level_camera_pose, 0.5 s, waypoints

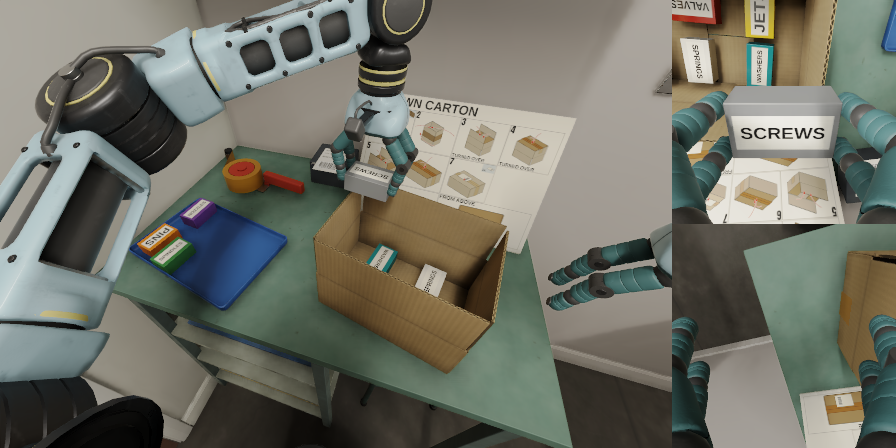R 311 275 132, 0 100 0, -85 0 52, 112, tips 18 -66 131, 19 66 131, -19 66 131, -19 -66 131. L 56 266 373, -1 100 0, -89 -1 46, 69, tips 19 42 131, 19 -44 131, -19 -43 131, -19 42 131. Base. Head 18 46. Camera 513, 0 72 70, 100 0 0
R578569283500600500415500552112t500500500i500500500m500500500r500500500 L514566343499600500411499546069t500500500i500500500m500500500r500500500 B500500500 E500500

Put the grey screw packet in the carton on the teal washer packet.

L525599340500600500415500552055t500489500i500518499m500518499r500483499
